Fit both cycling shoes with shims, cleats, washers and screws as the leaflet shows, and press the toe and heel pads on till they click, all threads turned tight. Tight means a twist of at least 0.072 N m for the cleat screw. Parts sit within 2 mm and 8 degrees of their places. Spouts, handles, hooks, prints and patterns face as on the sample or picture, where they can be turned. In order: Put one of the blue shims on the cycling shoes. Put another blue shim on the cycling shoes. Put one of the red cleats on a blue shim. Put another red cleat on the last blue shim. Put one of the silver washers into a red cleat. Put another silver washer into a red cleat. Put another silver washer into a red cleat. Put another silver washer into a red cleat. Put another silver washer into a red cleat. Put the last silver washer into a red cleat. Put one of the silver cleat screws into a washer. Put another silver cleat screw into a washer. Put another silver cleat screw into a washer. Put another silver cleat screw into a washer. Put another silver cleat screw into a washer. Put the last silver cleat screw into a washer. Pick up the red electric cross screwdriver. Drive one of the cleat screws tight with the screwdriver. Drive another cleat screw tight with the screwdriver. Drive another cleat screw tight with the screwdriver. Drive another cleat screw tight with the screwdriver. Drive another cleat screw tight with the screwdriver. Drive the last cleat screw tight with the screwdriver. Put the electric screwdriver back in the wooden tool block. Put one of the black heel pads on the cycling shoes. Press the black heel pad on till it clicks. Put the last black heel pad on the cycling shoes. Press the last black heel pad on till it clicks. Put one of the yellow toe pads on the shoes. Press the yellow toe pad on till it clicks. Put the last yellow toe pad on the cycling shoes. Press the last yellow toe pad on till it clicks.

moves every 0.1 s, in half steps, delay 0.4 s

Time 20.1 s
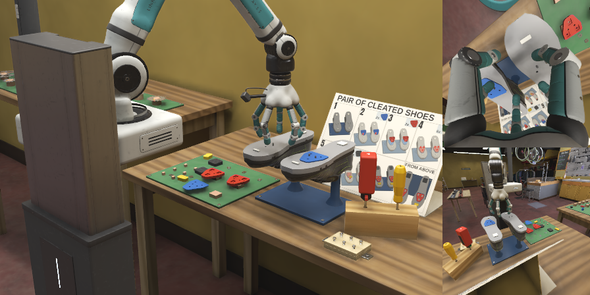C520 R536643665500600500566500575094t500445647i552483646m532544646r468545647l448483647e474507633

R410528551
R412538548
R417548547501502501500
R424562543
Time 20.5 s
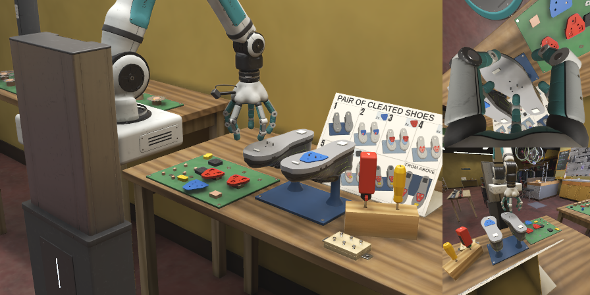C520 R516644678501600500567500574094t500445647i552483646m532544646r468545647l448483647e465504636

R429572540501502501500
R436580536
R442584533501502501500
R449588526
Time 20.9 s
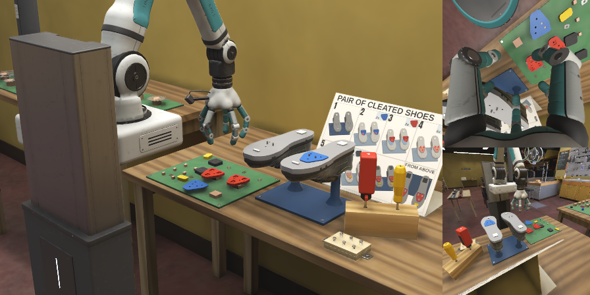C520 R497653689501600500568500574094t500445647i552483646m532544646r468545647l448483647e462506644

R456588521
R470574516
R483554509
R493532501
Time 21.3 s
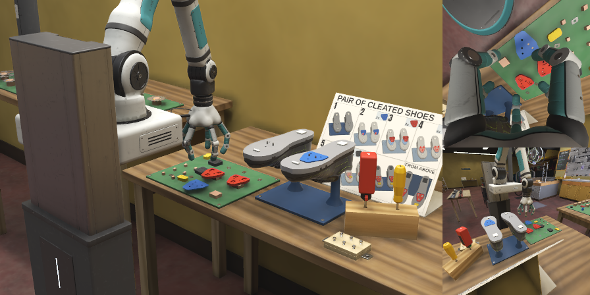C520 R482672698500600499569500572094t500445647i552483646m532544646r468545647l448483647e463517664

R497516497
hold
hold
R501498499
